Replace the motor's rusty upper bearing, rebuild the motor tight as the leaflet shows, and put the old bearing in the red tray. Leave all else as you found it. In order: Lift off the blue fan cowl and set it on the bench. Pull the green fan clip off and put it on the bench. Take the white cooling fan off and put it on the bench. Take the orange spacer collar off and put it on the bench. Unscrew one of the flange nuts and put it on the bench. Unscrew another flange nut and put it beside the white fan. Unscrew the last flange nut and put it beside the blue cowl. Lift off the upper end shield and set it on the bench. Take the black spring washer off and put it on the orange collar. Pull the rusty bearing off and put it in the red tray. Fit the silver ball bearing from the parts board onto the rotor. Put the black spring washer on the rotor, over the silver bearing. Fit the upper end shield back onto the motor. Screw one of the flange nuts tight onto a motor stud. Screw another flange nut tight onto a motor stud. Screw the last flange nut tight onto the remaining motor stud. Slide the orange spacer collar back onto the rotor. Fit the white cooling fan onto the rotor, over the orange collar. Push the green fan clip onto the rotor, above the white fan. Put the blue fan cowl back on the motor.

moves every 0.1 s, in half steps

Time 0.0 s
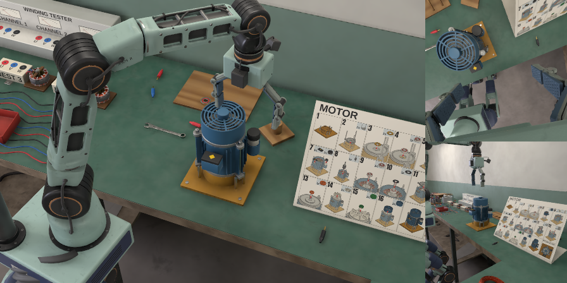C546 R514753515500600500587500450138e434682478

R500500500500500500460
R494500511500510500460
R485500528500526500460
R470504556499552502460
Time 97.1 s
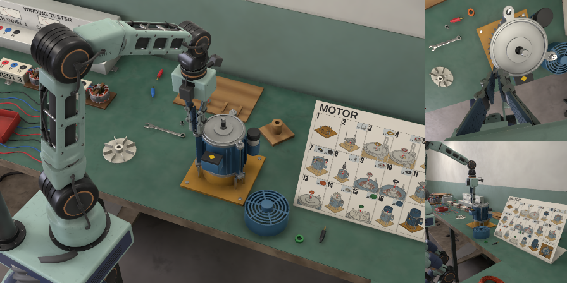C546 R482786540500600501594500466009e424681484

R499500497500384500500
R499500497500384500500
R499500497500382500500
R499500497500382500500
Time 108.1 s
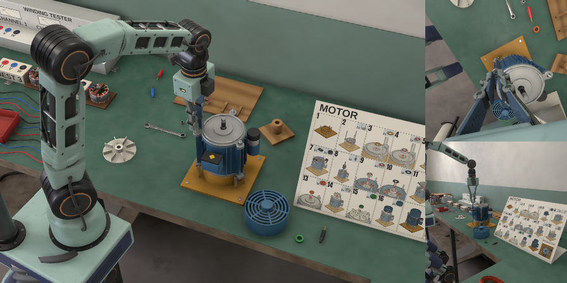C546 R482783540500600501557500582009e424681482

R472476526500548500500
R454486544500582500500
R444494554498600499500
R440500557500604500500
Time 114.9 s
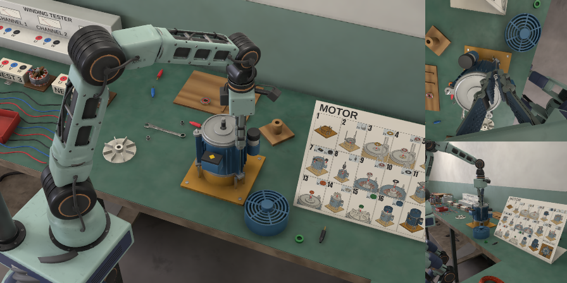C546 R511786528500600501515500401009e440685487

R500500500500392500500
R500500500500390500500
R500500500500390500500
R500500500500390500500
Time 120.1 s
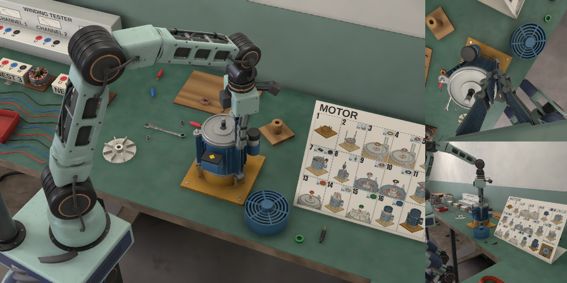C546 R511786528500600501541501409009e440685487

R501500498500384500500e510500485
R501500498500384500500
R501500498500382500500
R500500500500380500500
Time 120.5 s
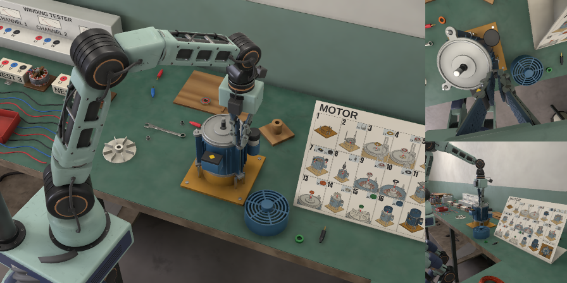C546 R511786528500600500596500474009e441685484

R500500500500382500500
R501500498500384500500
R501500498500388500500
R501500498500398500500
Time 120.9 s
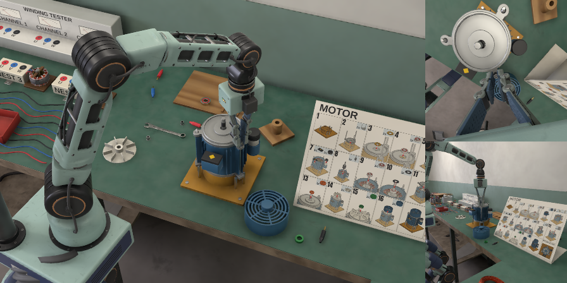C546 R511786528500600500581500558009e443685482

R501500498500416500510
R501502498500452500507
hold
R499500502500498500500
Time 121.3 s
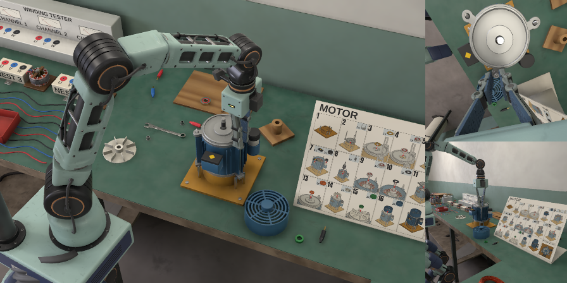C546 R511786528500600500552500585016e443685481

hold
hold
hold
R500500500500536500500
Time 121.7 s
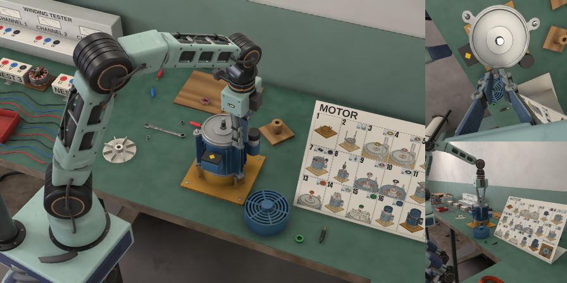C546 R511786528500600500555500584016e443685481

R500500500500572500500
R500500500500596500500
R500500500500610500500
R500500500500616500500
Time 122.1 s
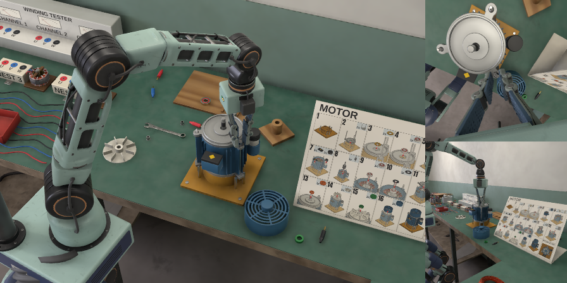C546 R511786528500600501597500522016e442685483

R499500502500618500500
R500500500500616500500
R500500500500618500500
R500500500500618500500
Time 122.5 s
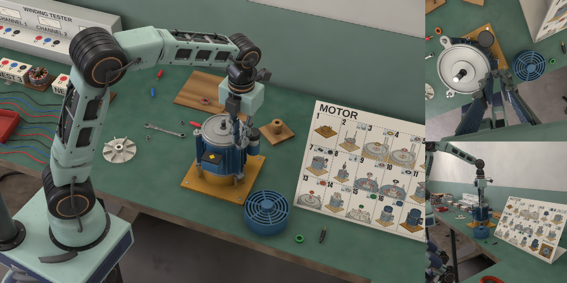C546 R511786528500600501579500438016e441685485

R500500500500618500500e501502503
R500500500500616500500
R500500500500618500500
R499500502500616500500
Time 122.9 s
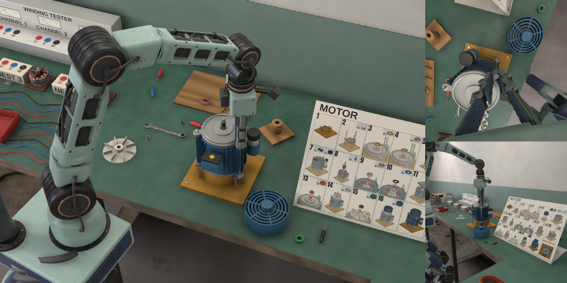C546 R511786528500600501502501400016e440685486

R500500500500616500500
R501500498500616500500
R500500500500618500500
R500500500500618500500
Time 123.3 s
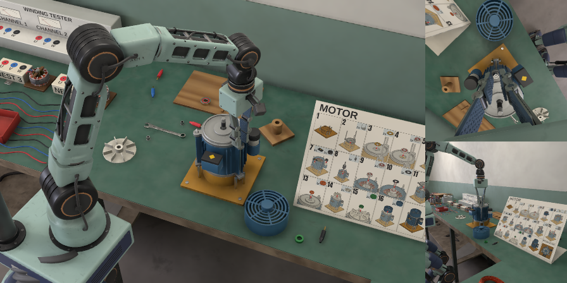C546 R511786528500600501424501435016e439685488

R500500500500614500500
R500500500500604500500
R500500500500584500484
R500500500500548500500
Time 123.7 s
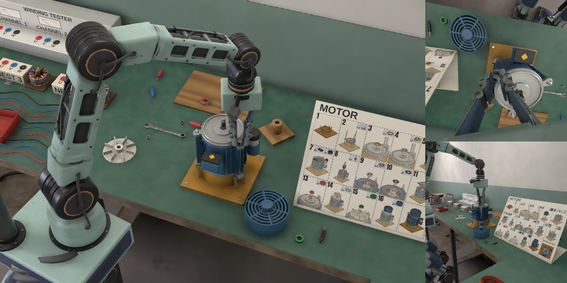C546 R511786528500600501400500499012e438685490

R500500500500516500500
hold
hold
hold
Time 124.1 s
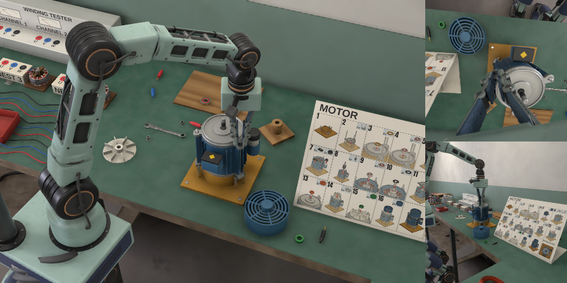C546 R511786528500600501400500503009e438685490

R500500500500494500500
R500500500500464500500
R500500500500432500500
R500500500500406500500
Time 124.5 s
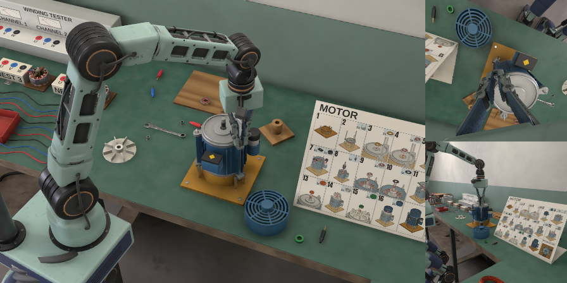C546 R511786528500600501406500467009e438685490

R500500500500390500500
R500500500500384500500
R500500500500384500500
R500500500500384500500
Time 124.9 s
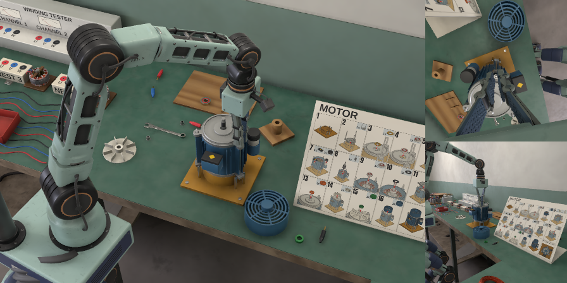C546 R511786528500600501465501406009e439685488

R500500500500382500500
R500500500500384500500e509500487
R500500500500382500500
R500500500500384500500
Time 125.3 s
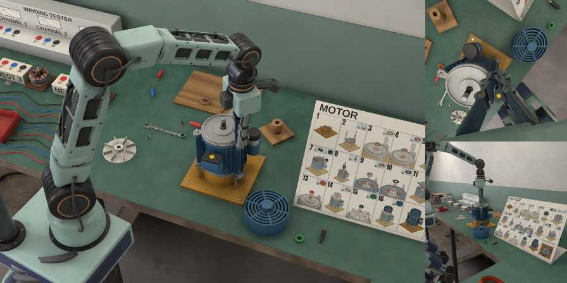C546 R511786528500600501550501414009e440685486

R500500500500384500500
R501500498500382500500
R501500498500384500500
R501500498500384500500
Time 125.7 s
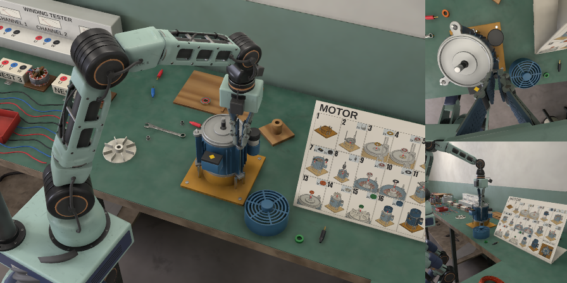C546 R511786528500600500599500485009e441685484

R501500498500382500500
R501500498500384500500
R501500498500384500500
R501500498500396500500
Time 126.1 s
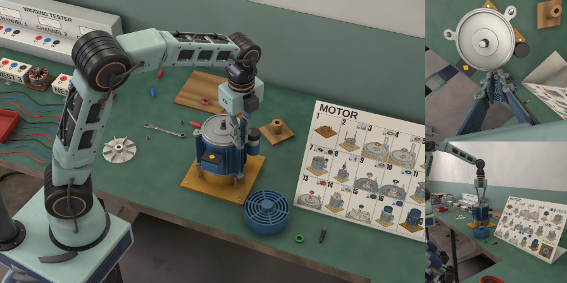C546 R511786528500600500576500566009e442685483

R501500498500418500510
R501500498500450500507
hold
hold
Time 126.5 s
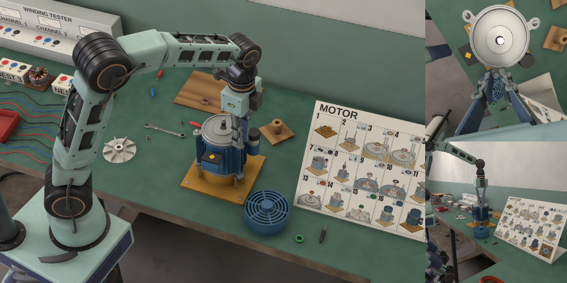C546 R511786528500600500552500585016e443685482

R499500502502506501500
R500500500502536501500
R500500500500568500500
R500500500498596499500e498500504
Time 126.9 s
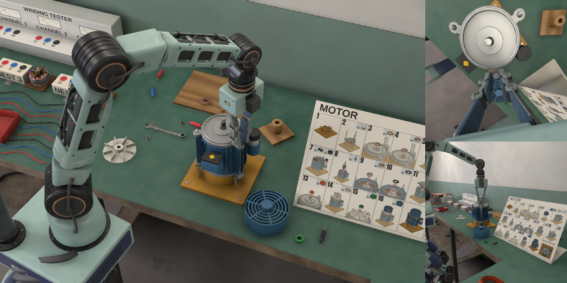C546 R511786528500600500579500562016e442685482

R500500500498610499500
R500500500500616500500
R499500502500618500500
R500500500500618500500
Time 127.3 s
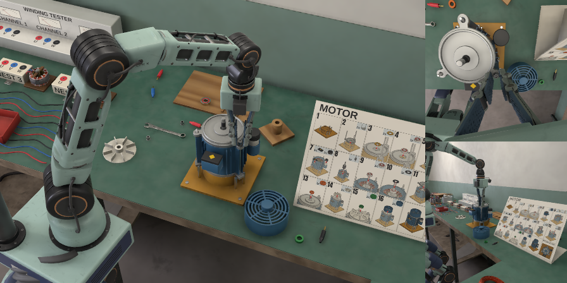C546 R511786528500600500598500478016e441685484

R500500500500616500500
R500500500500616500500
R500500500500616500500
R502500501500616500500
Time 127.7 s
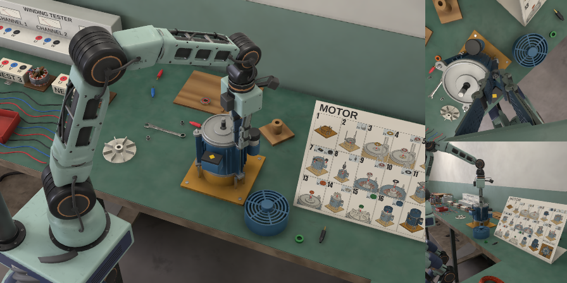C546 R511786528500600500545500411016e440685486

R500500500500616500500
R500500500500618500500
R500500500500616500500
R500500500500616500500
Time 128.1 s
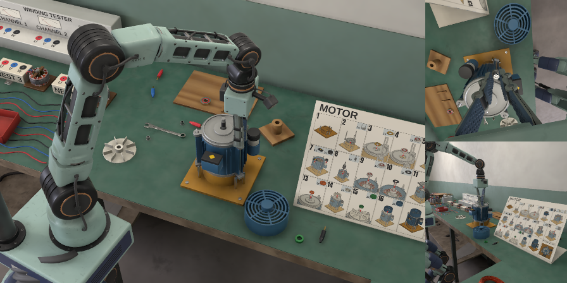C546 R511786528500600501459501409016e439685488

R500500500500618500500
R500500500500618500500
R500500500500616500500e499500502
R500500500500602500500
